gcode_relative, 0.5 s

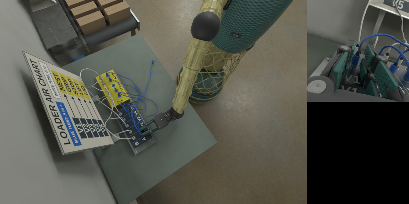R 993 -249 910, 85 -53 0, -53 -85 1, 21. Base. Camera 1116 -165 1809, -32 -12 -94, -45 89 4

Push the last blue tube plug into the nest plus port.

G91 G1 X-55.9 Y30.4 Z63.9 A0.0 B1.4 C0.6 S33.9
